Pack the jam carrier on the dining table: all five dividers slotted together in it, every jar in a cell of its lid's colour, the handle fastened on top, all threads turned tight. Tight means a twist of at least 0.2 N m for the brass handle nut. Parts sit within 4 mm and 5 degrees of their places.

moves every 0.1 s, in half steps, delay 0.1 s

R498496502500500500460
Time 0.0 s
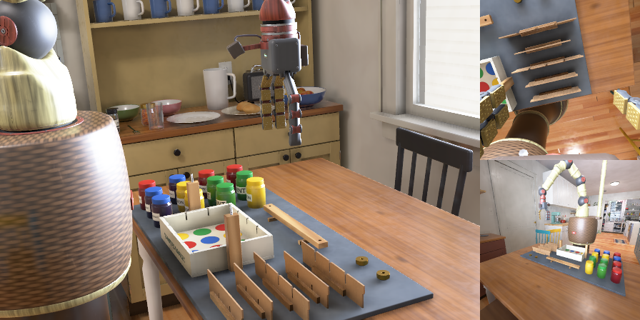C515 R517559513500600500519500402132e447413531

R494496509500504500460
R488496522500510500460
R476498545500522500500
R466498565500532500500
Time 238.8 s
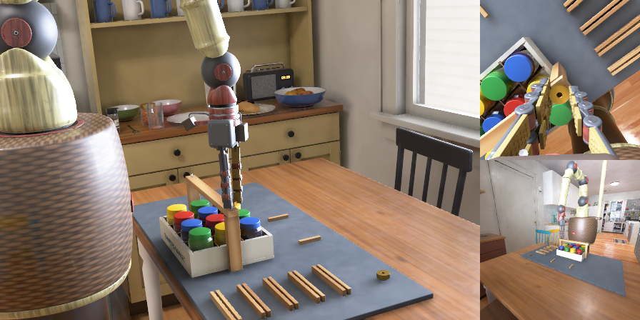C515 R489602557500600499466499406024e453434553

R498496500500614500500
R498496500500614500500
R498496500500616500500
R498496500500616500500
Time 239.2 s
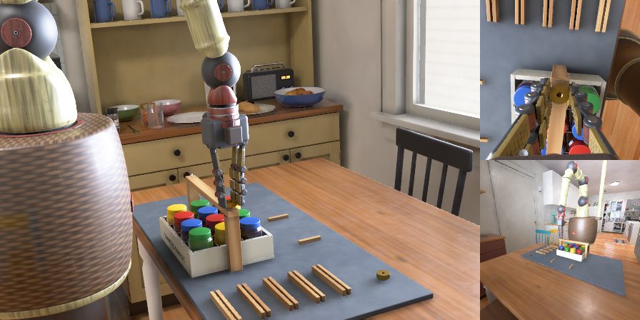C515 R489602558500600500408500460024e453434553

R498496500500614500500
R498496500500614500500
R498496498500614500500
R498496498500616500511
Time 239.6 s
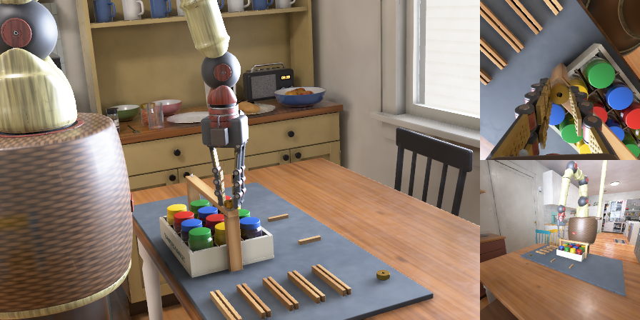C515 R489602558500600500408500539024e453434553

R498496498500616500500
R498496498500606500500
R498496498500568500500
R498496498500528500500
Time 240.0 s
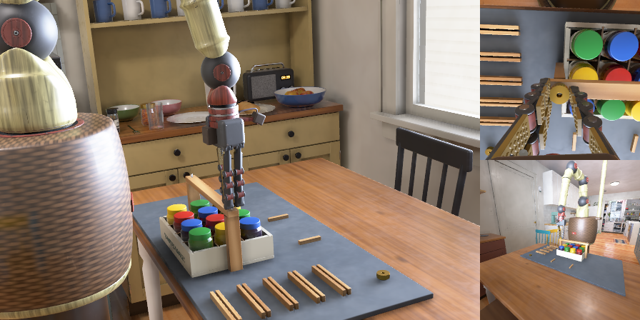C515 R489602558500600500461500592025e453434553

hold
hold
hold
hold
R498498500500454500500
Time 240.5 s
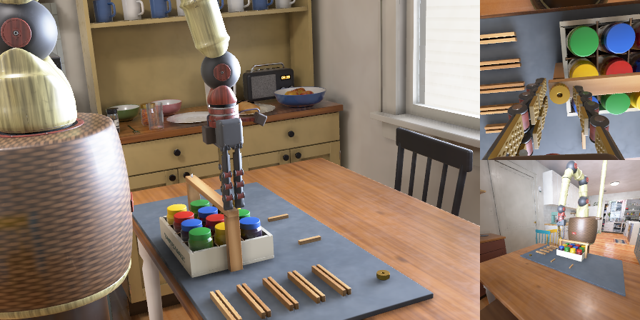C515 R489601558500600500466500594035e453434553

R498498498500408500500
R498496498500384500500
R498496498502384500500
R498496498502384500500
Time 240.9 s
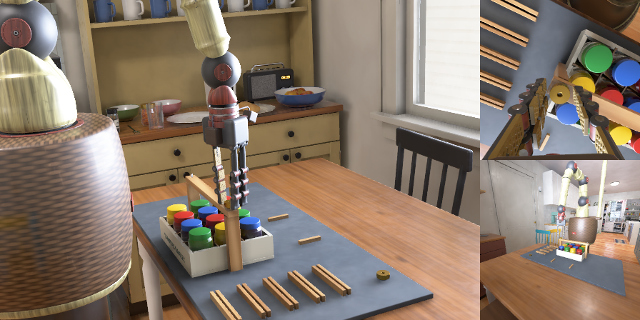C515 R489601558500600500418500557035e453434553

R498498498500384500500
R498498498500382500500
R496498499500382500500
R496496497500384500500
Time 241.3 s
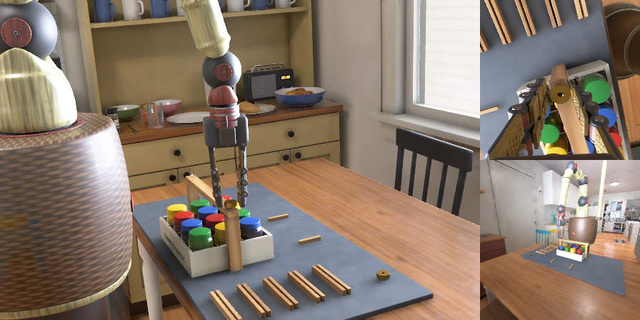C515 R489602558499600500403499477035e453434553

R496496497500384500500
R498498498502384500500
R498498498502384500500
R500498498500384500500
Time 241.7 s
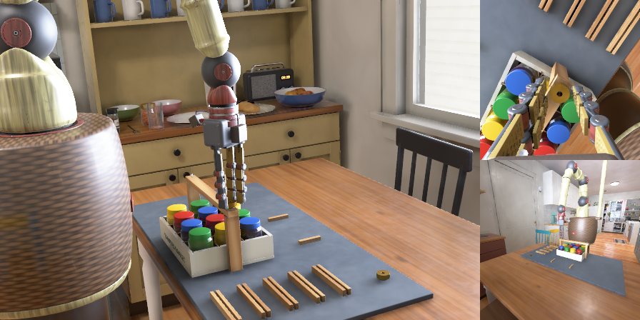C515 R488602558499600500451500413035e453434553

R500496498500382498500
R498496500500382498500e498504500
R498496498500384500500
R498498498500384500500
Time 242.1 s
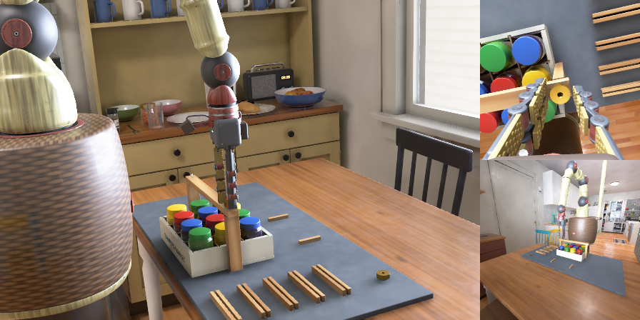C515 R489601558501600500532500405035e453433553

R500498498500384500500
R498498498500384500500
R498496500500384500500
R498496500500384500500
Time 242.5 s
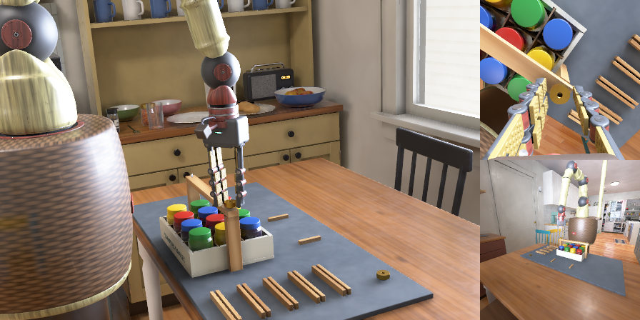C515 R489601558500600500591500459035e453434553

R496498497500382500500
R496498497502382500500
R498498498502384500500
R500498498500384500500
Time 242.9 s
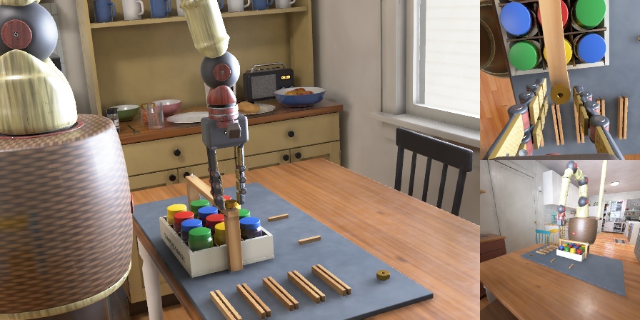C515 R489601558500600500591500541035e454433553

R498498500500384498477
R496496499500384498500
R496496497500390500500
R498496498500428500500
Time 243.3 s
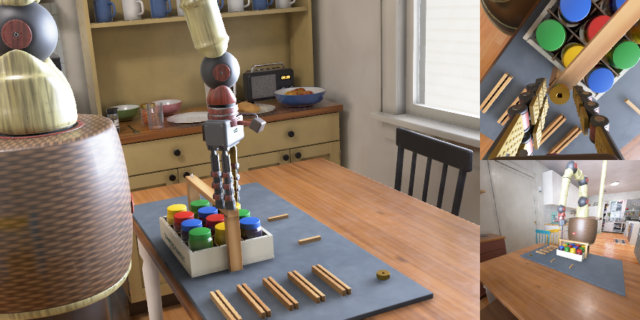C515 R489601558501600500532500595035e453433553

hold
hold
hold
hold
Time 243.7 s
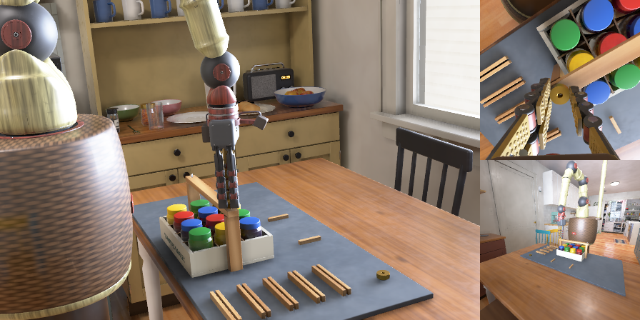C515 R489601558500600500511500599024e453433553

hold
R500498498500546500500
R500498498500592500500
R500498498500616500500
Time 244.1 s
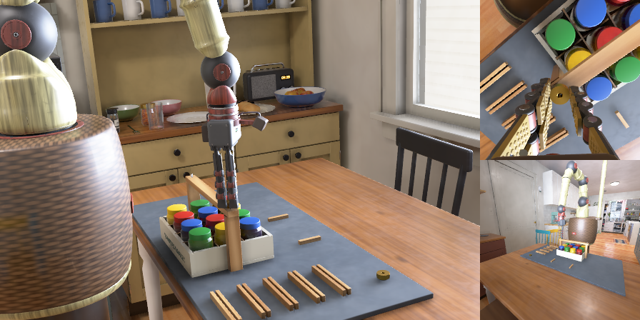C515 R489601558500600500531500595024e453434553

R500498498500618500500
R498498498500618500500
R498498498500618500500
R498498498500618500500
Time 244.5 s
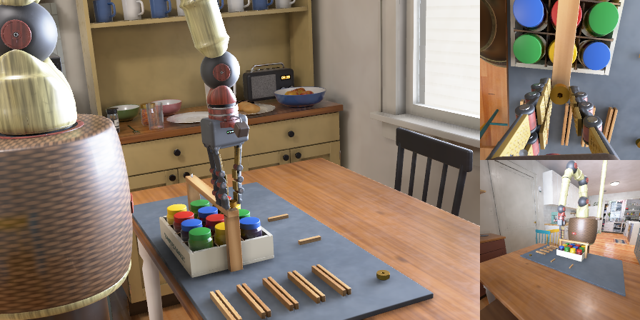C515 R489602558500600500591499541024e454433553

R498498498500616500500
R498498498500616500500
R498498498500616500500
R496498497500618500500
